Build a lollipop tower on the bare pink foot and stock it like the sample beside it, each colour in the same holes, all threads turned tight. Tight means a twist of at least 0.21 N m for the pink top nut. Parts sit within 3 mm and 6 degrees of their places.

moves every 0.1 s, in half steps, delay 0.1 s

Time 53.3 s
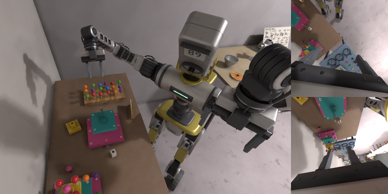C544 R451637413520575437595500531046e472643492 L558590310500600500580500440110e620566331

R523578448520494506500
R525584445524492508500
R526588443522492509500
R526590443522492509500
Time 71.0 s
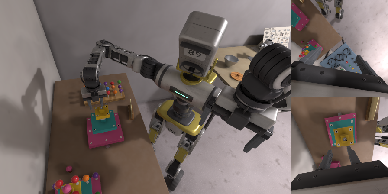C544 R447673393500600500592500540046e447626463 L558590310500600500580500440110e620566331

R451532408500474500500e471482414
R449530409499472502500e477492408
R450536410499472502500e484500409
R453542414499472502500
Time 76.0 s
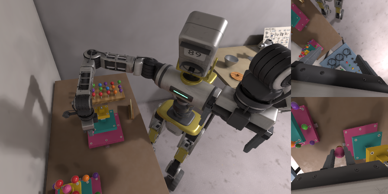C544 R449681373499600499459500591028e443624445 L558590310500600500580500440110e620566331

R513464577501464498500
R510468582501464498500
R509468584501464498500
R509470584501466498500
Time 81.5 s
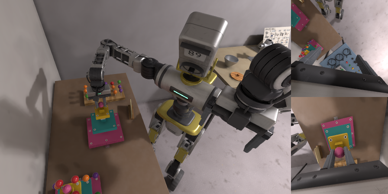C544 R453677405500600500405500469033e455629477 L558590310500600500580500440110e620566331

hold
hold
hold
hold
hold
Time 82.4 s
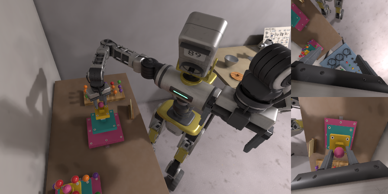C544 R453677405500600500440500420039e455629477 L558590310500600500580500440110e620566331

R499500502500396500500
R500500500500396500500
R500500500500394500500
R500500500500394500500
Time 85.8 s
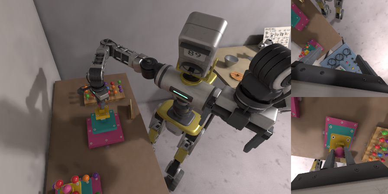C544 R453677405500600500444500583028e455628477 L558590310500600500580500440110e620566331

R500500500500604500500
R500500500500604500500
R501500498500604500500
R501500498500604500500
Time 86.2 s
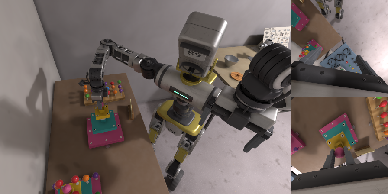C544 R453677405500600500519500598028e455628477 L558590310500600500580500440110e620566331

R501500498500606500500
R499500497500606500500
R499500497500604500500
R499500497500604500500
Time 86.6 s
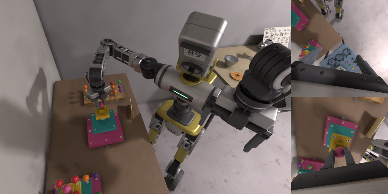C544 R453677405500600500583500556028e455628477 L558590310500600500580500440110e620566331

R499500497500604500500
R499500497502606501500
R498500496502606501500
R498500496500604500500
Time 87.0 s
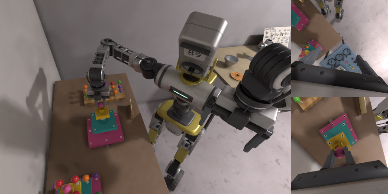C544 R453677405500600500598500480028e455628477 L558590310500600500580500440110e620566331

R498500496500604500500
R498500496500606500500
R498500496500606500500
R497500498502604501500
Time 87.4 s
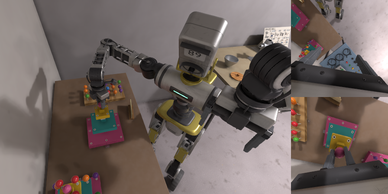C544 R453677405500600500555500417028e455628477 L558590310500600500580500440110e620566331

R497500498502604501500
R497498498502606501500
R497498498502606501500
R497498498502604501500
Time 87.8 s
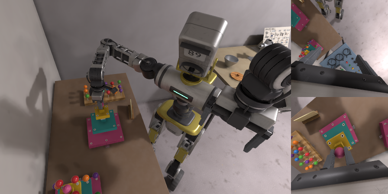C544 R453677405501600500480500402028e455628477 L558590310500600500580500440110e620566331

R496498500502604501500
R496498500502606501500
R496498500502606501500
R496498500502598501500
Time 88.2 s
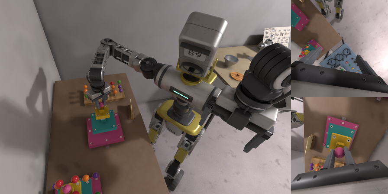C544 R453677405500600499412500453028e455628477 L558590310500600500580500440110e620566331

R497498501503562499500
hold
hold
hold
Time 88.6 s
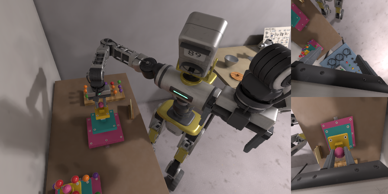C544 R453677405500600500405500469028e455628477 L558590310500600500580500440110e620566331

R497498501500500500511
hold
hold
hold
hold
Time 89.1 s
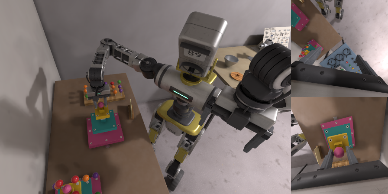C544 R453677405500600500405500470039e455628477 L558590310500600500580500440110e620566331

hold
R500500500500456500500
R500500500500412500500
R500500500500396500500
R500500500500396500500
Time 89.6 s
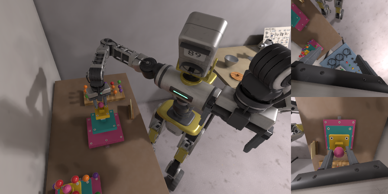C544 R453677405500600500425500433039e455628477 L558590310500600500580500440110e620566331

R500500500500396500500
R500500500500396500500
R500500500500396500500
R500500500500396500500
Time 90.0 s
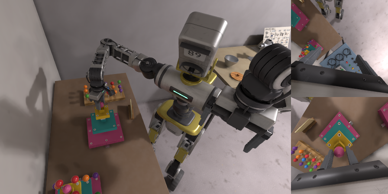C544 R453677405500600500504500400039e455628477 L558590310500600500580500440110e620566331

R500500500500394500500
R500500500500394500500
R500500500500396500500
R500500500500396500500
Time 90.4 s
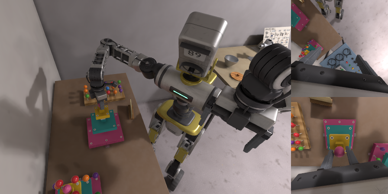C544 R453677405500600500567500426039e455628477 L558590310500600500580500440110e620566331

R500500500500396500500
R500500500500396500500
R500500500500396500500
R500500500500396500500
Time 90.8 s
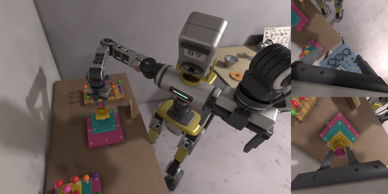C544 R453677405500600500600500494039e455628477 L558590310500600500580500440110e620566331

R500500500500396500500
R500500500500394500500
R500500500500394500500
R500500500500396500500
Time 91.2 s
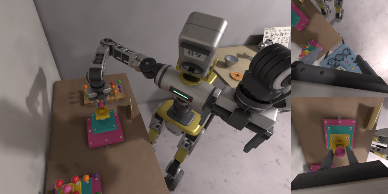C544 R453677405500600500567500574039e455627477 L558590310500600500580500440110e620566331

R500500500500396500500
R500500500500396500500
R500500500500396500500
R500500500500396500500
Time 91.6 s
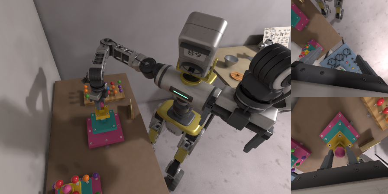C544 R453677405500600500496500600039e455627477 L558590310500600500580500440110e620566331

R500500500500396500500
R500500500500402500500
R500500500500438500500
hold
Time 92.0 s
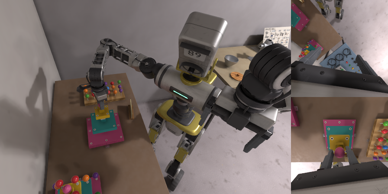C544 R453677405500600500436500577039e455627477 L558590310500600500580500440110e620566331

hold
R500500500500500500500
hold
R500500500500500500461
hold
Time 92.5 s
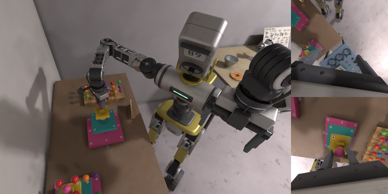C544 R453677405500600500435500576029e455627477 L558590310500600500580500440110e620566331

hold
hold
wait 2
R500500500500544500500
R500500500500588500500
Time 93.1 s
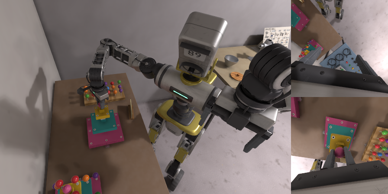C544 R453677405500600500453500588028e455627477 L558590310500600500580500440110e620566331

R500500500500604500500
R500500500500604500500
R501500498500604500500
R501500498500604500500
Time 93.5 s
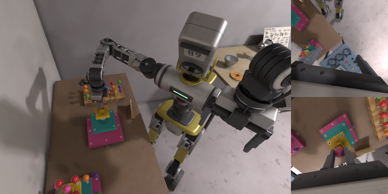C544 R453677405500600500520500598028e455627477 L558590310500600500580500440110e620566331

R501500498500604500500
R501500498500604500500
R499500497500606500500
R499500497500606500500
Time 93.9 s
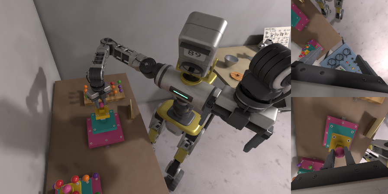C544 R453677405500600500588500547028e455627477 L558590310500600500580500440110e620566331

R499500497500604500500
R499500497502604501500
R498500496502604501500
R498500496500606500500
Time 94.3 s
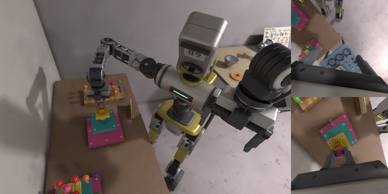C544 R453677405500600500598500481028e455627477 L558590310500600500580500440110e620566331

R498500496500606500500
R498500496500604500500
R498500496500604500500
R496500495502606501500
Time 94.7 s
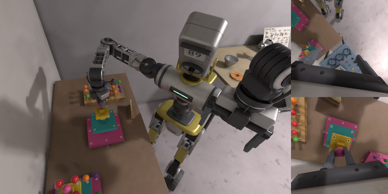C544 R453677405501600500547500412028e455627477 L558590310500600500580500440110e620566331

R495500497502606501500
R495500497501604503500
R495500497501604503500
R496500500502606501500
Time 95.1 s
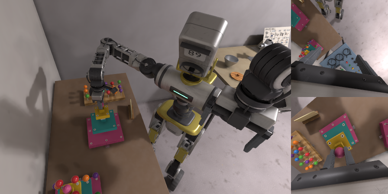C544 R454677405501600500480500402028e455627477 L558590310500600500580500440110e620566331

R496500500502606501500
R496500500502604501500
R496500500502604501500
R496500500502598501500
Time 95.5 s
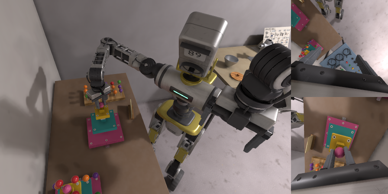C544 R453677405500600499417500445028e455626477 L558590310500600500580500440110e620566331

R497500501503562499500
R497498501503522499500
hold
hold
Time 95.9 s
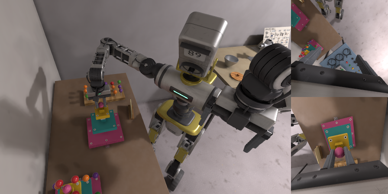C544 R453677405500600500405500469028e455627477 L558590310500600500580500440110e620566331

R497498501502500501511
hold
hold
hold
hold
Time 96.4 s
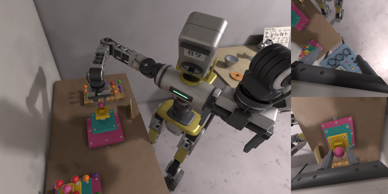C544 R453677405500600500405500470039e455627477 L558590310500600500580500440110e620566331

hold
R500502500500456500500
R500502500500412500500
R500500500500396500500
R500498500501396498500
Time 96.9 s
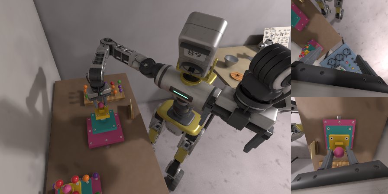C544 R453677405500600500432500426039e455627477 L558590310500600500580500440110e620566331

R500500500501396498500
R500500500498396499500
R500500500498396499500
R500500500500396500500
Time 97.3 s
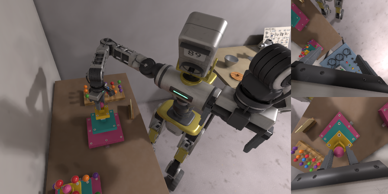C544 R453677405500600500494500400039e455627477 L558590310500600500580500440110e620566331

R500500500500396500500
R500500500500394500500
R502500501500394500500
R500500500500396500500
